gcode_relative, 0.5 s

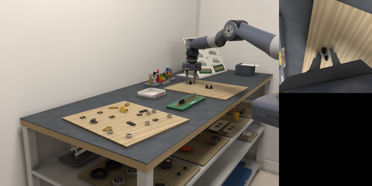R 739 -85 21, 1 0 -100, -64 -77 0, 32. Base. Camera -447 1120 381, 79 -55 -25, -57 -82 1

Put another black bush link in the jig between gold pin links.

G91 G1 X-0.1 Y0.4 Z-0.2 A0.0 B0.0 C0.0 S0.3
